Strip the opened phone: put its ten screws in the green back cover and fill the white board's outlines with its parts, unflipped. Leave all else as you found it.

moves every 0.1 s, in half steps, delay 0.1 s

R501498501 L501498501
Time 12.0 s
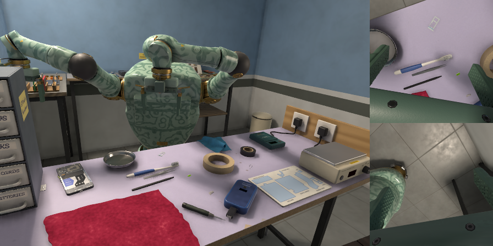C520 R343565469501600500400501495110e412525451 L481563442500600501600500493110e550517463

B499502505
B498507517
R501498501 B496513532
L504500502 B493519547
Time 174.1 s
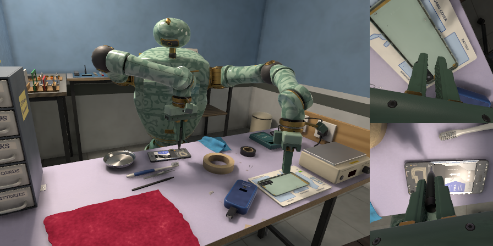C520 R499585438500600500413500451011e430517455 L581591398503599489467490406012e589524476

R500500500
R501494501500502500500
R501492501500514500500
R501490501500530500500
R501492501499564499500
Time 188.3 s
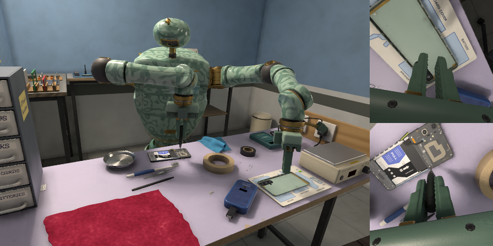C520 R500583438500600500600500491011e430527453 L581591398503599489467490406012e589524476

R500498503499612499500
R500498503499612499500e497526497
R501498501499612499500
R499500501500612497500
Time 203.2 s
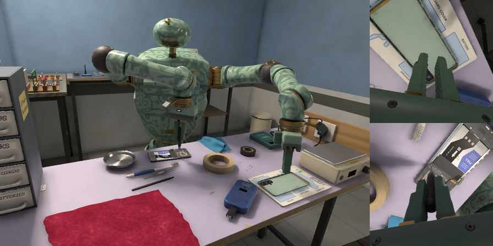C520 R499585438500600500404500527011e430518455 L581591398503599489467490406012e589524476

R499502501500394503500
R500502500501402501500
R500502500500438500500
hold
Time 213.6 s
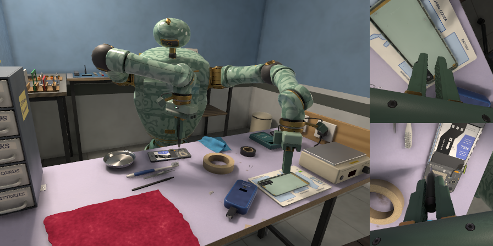C520 R499583438500600500433500574011e430516456 L581591398503599489467490406012e589524476

R500498500499614499500
R500498503499614499500
R500500503499614499500e495520494
R500500500499614499500
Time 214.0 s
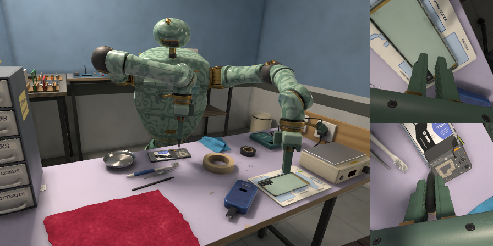C520 R499583438500600500513500599011e430518455 L581591398503599489467490406012e589524476

R499498499499614499500
R500498500499614499500
R500498503499614499500
R499500501499614499500
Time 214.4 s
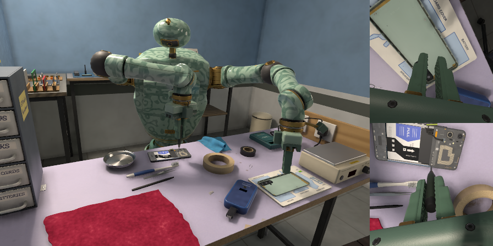C520 R499583438500600500584500554011e429522454 L581591398503599489467490406012e589524476

R499500501499614499500
R499498501499614499500
R500498503500614497500
R499500501500614497500
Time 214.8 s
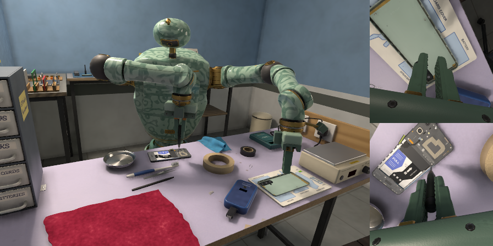C520 R499583438500600500596500471011e429525453 L581591398503599489467490406012e589524476

R499500501500612500500
R500498503500612500500
R500498503499614499500
R499500501499614499500
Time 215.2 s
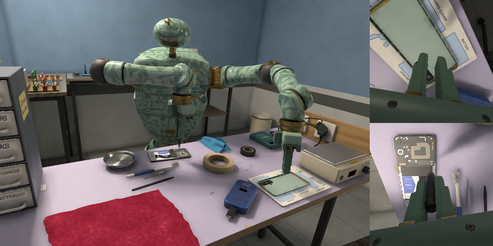C520 R499583438500600500541500409011e428528453 L581591398503599489467490406012e589524476

R499498501499614499500
R500498503499606499500
R500498503500566500500
R501500501501524499500
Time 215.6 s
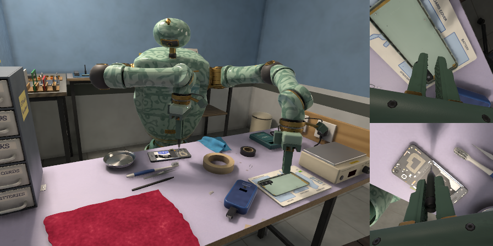C520 R499583438500600500464500407011e428532452 L581591398503599489467490406012e589524476

hold
R499498501
R499498501
R500504500
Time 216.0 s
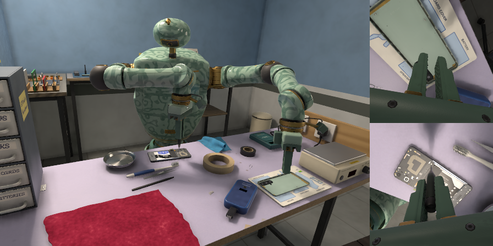C520 R499583438500600500459500409011e428533452 L581591398503599489467490406012e589524476

R501510501
R501510501
R500506503
R499502501
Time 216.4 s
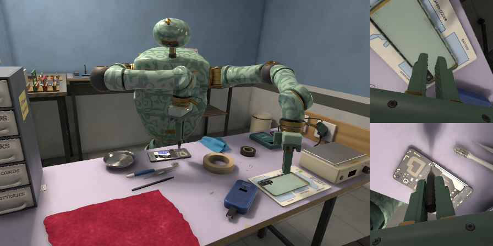C520 R499585438500600500459500409011e428534452 L581591398503599489467490406012e589524476

hold
hold
R500496503
R499494501
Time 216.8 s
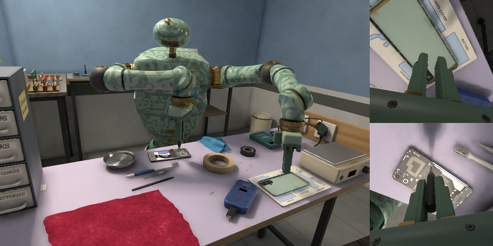C520 R499585438500600500459500409011e428534452 L581591398503599489467490406012e589524476

hold
R500498500
R501502501
R500504503
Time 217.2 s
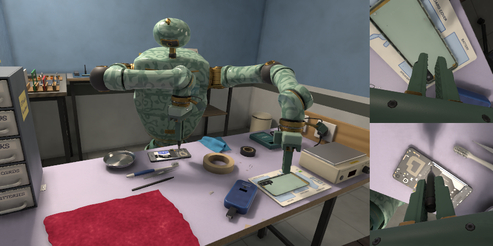C520 R499584438500600500459500409011e428534452 L581591398503599489467490406012e589524476

hold
hold
R499502501500484500500
R499502501501464501500
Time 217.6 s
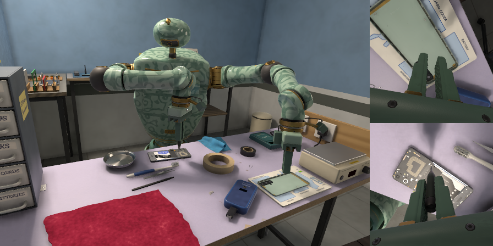C520 R499585438501600500461500408011e428534452 L581591398503599489467490406012e589524476

R499502501500444503500
R500502500500426503500
R499502501500410503500
R499502501501398501500
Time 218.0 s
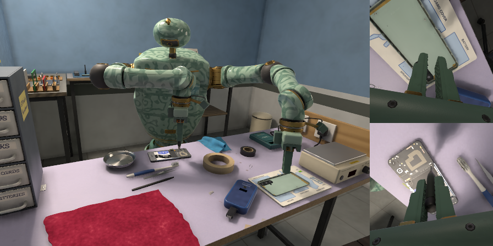C520 R499585438500600500507500400011e428532452 L581591398503599489467490406012e589524476

R500502500501392501500
R500502500500390503500
R499502501499392501500
R499502501500392503500
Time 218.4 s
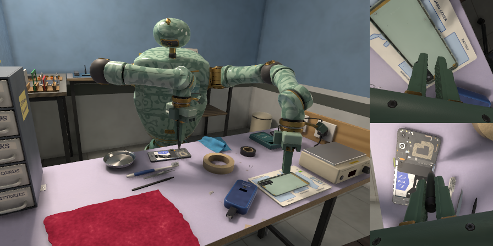C520 R499585438500600500577500436011e429528453 L581591398503599489467490406012e589524476

R500502500500390503500
R500502500501390501500
R500500503501392501500
R500500503500392503500
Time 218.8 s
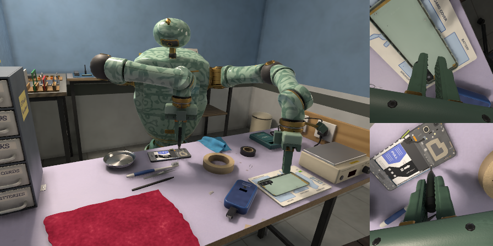C520 R499585438500600500599500512011e429524453 L581591398503599489467490406012e589524476

R500500503500392503500
R499500501501392501500
R499500501501392501500
R500500503501392501500
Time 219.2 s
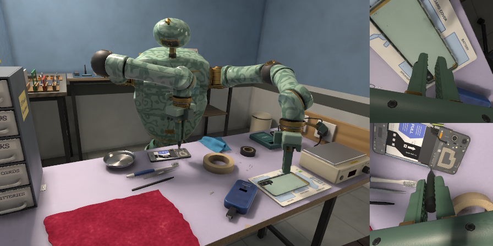C520 R499585438500600500559500581011e430521454 L581591398503599489467490406012e589524476

R500500503501392501500
R499500501501394501500
R499500501501394501500
R499500501501392501500
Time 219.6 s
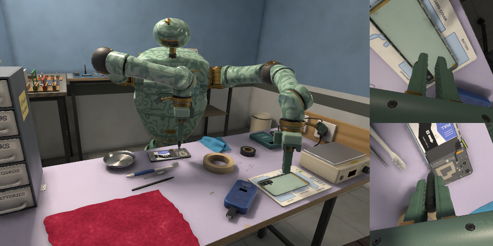C520 R499585438500600500482500598011e430519455 L581591398503599489467490406012e589524476

R499500501501392501500
R499500501499392501500
R499500501499392501500
R500500500501392501500
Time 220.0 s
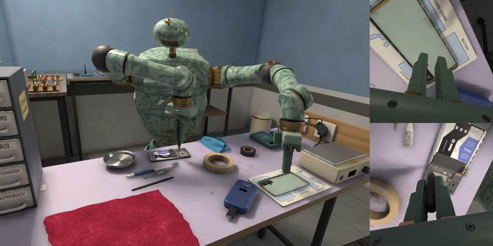C520 R499585438500600500416501554011e430517455 L581591398503599489467490406012e589524476

R500500500501392501500
R500500500500394503500
R500500500499392501500
R500500500500400500500
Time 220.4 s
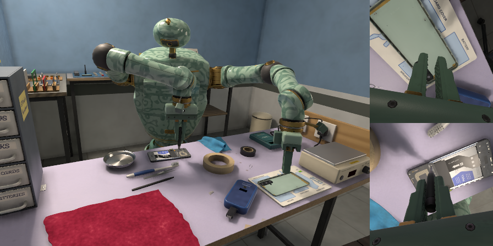C520 R499585438500600500403500476011e431516456 L581591398503599489467490406012e589524476

R499500501500438500500
hold
hold
R500500500500500500500
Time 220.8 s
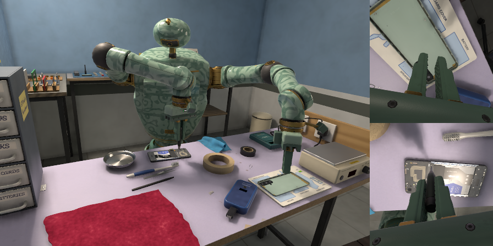C520 R499585438500600500419500442011e431515456 L581591398503599489467490406012e589524476

hold
hold
hold
R500498503
hold
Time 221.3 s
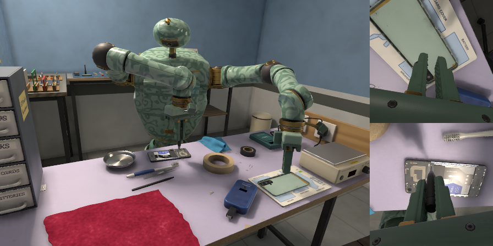C520 R499585438500600500419500441011e431515456 L581591398503599489467490406012e589524476

R499496501
hold
hold
R501496501
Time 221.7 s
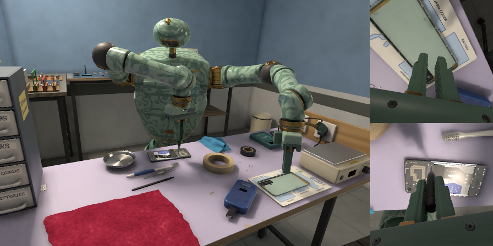C520 R499584438500600500419500441011e430515456 L581591398503599489467490406012e589524476

hold
R499494501
R499494501
R500492503
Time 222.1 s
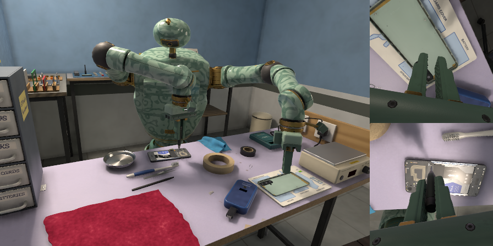C520 R499584438500600500419500441011e431514456 L581591398503599489467490406012e589524476

R500490503
R499490501
R500488500
R500488500
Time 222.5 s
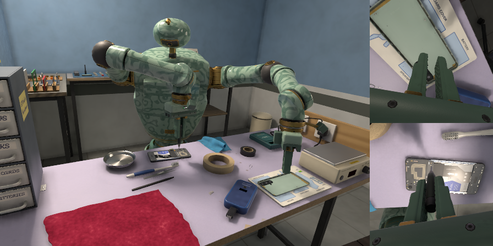C520 R499582438500600500419500441011e430514457 L581591398503599489467490406012e589524476

R500488503
R499490501
R500492500
R500494500
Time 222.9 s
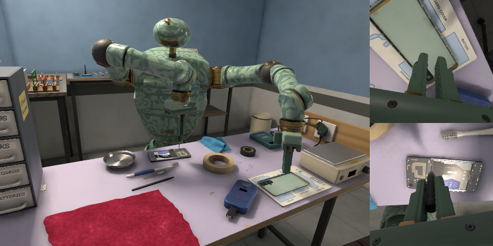C520 R499580438500600500419500441011e430512457 L581591398503599489467490406012e589524476

hold
hold
hold
L473500511504506507503
L444502521509512516500
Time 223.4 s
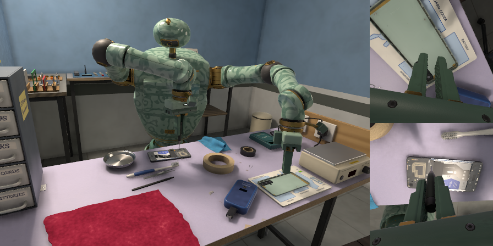C520 R499579438500600500419500441011e430512457 L581591398503599489467490406012e589524476

L421502529512518522495
L406502534513522523500
L402502538517522525500
L400502539519522526500
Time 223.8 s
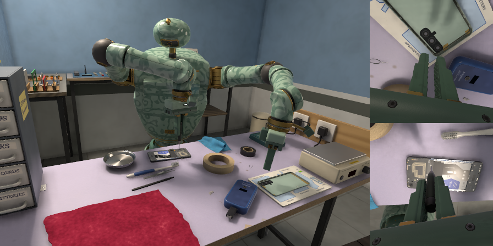C520 R499579438500600500419500441011e430512457 L566591404488599497457492410010e589525475

L400502539519524526500
L400502539519524524500
L402502541520524522500e463508477
L403502539520524522500e459512475
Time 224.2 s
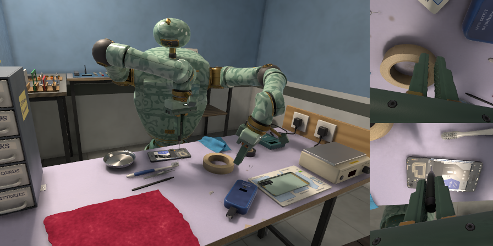C520 R499579438500600500419500441011e430512457 L544592413471595515443496418010e585527472

L403500539523524522500
L406500540523524522500
L406500540523524519500
L409502542523522517500
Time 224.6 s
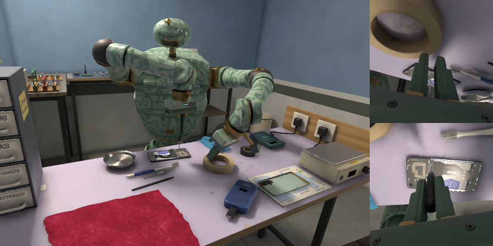C520 R499579438500600500419500441011e430512457 L523592422461584537429498430010e574531466

L417512546518518514500
L431524546512514510500
L454526539
L473524530
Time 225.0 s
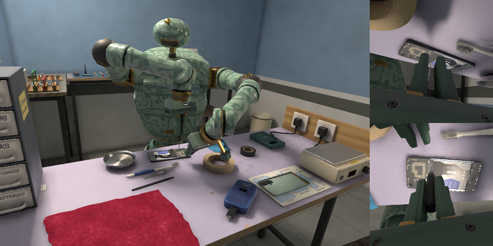C520 R499579438500600500419500441011e430512457 L506595431460574554420500440010e564537463

L489514518
hold
hold
hold
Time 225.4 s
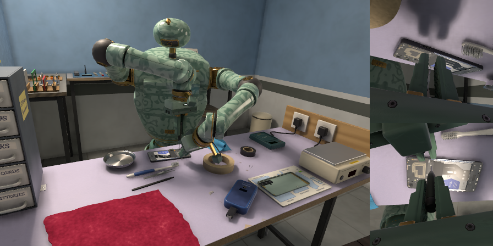C520 R499579438500600500419500441011e430512457 L502599436460573555420500441010e565539463

hold
L500498500
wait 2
L491498508
L485498516
L482498519
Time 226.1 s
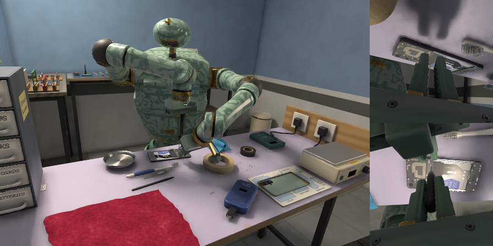C520 R499579438500600500419500441011e430512457 L501599436460573554419500441010e565539463

L485498519501500501500
L491500511
hold
hold
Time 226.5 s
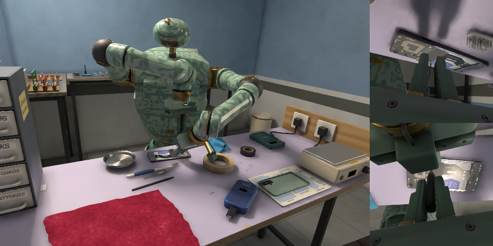C520 R499579438500600500419500441011e430512457 L498599439459573555419500441010e566539463

hold
L501498501500500500497
hold
hold
L499498501500500500497
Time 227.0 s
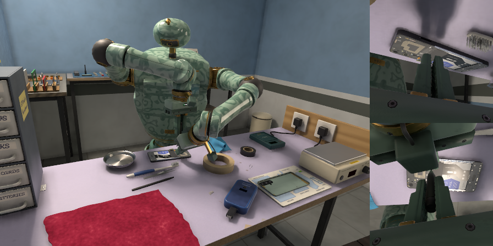C520 R499579438500600500419500441011e430512457 L499599439459573555419500441004e566539463

hold
hold
hold
hold
L500498503499500499509
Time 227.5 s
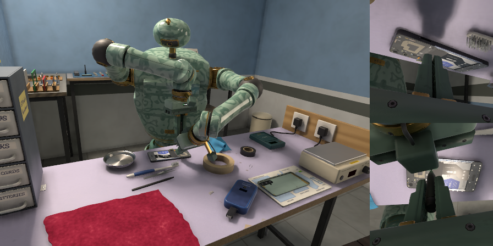C520 R499579438500600500419500441011e430512457 L498599439459573555419500441001e566539463

hold
L499498501500500500500
L499498501501500501509
hold
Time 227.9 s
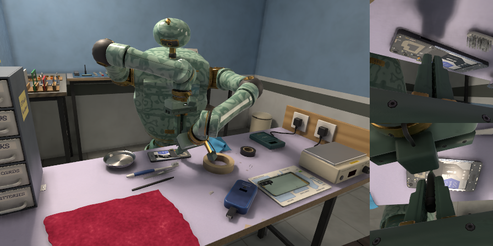C520 R499579438500600500419500441011e430512457 L498599439460573555419500441002e566539463

L499498501500500500500
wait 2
R501494501
R501488501
R501484501500500500500
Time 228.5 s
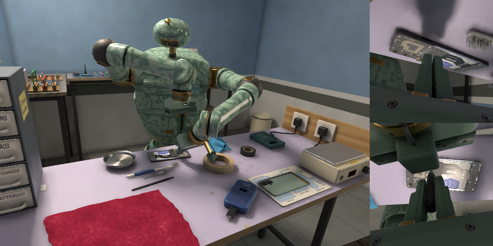C520 R499579438500600500419500441011e431512457 L498599439459573555419500441002e566539463

R500482503
R500486503 L501500501
hold
hold
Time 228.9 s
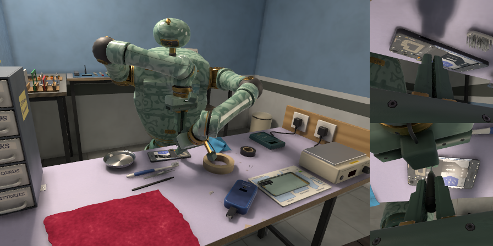C520 R499576438500600500419500441011e431510458 L498599439459573555419500441002e566539463

hold
L510478488
L527458473499500499500
L547452463493500495500
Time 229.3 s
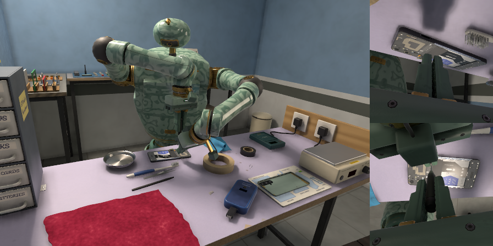C520 R499576438500600500419500441011e431510458 L500596437459573555420500441002e566538463

L564458458489500491500
L581474456482500486500
L593494459477500483500
L597504463474498480500
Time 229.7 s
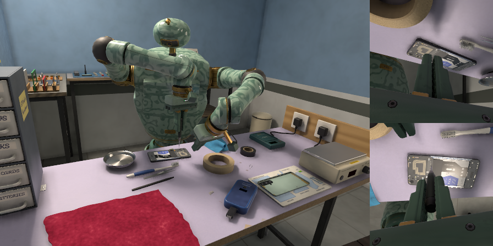C520 R499576438500600500419500441011e431510458 L515589427465581546420499440002e568531464

L597506463473498479500
L598504462471500480500
L598504462471500480500
L598504462473500479500
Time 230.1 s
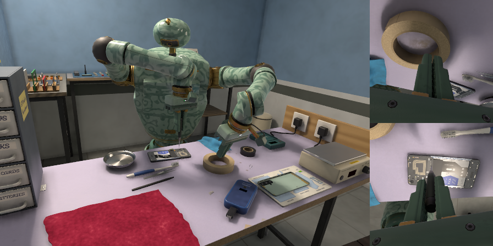C520 R499576438500600500419500441011e431510458 L537590419477593528420498440002e577526468

L597502461474500480500
L597502461473500482500
L598502462471498480500e533490521
L597504463471498480500e530490521
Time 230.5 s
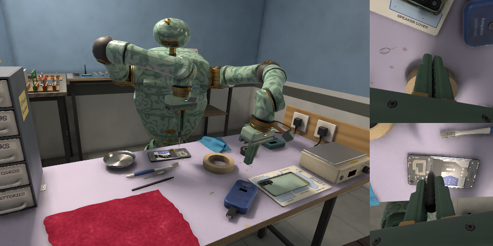C520 R499576438500600500419500441011e431510458 L558591409490599508420497441002e585524473

L594510463474500480500
L584526464481500485500
L572544469488500492500
L549546480493500495500
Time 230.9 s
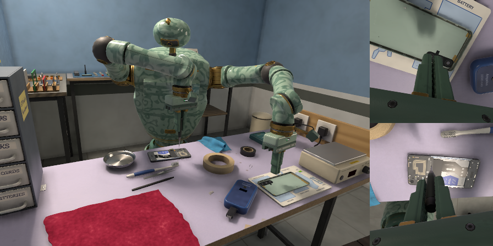C520 R499576438500600500419500441011e431510458 L577596401502600491419496441002e590524476

L529536487
L512518495
hold
hold
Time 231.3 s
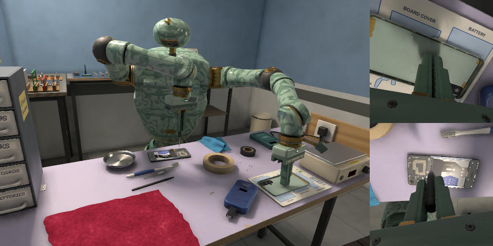C520 R499576438500600500419500441011e431510458 L583602398503599489419496441002e590530475

hold
L499498501500500500510
hold
hold
hold
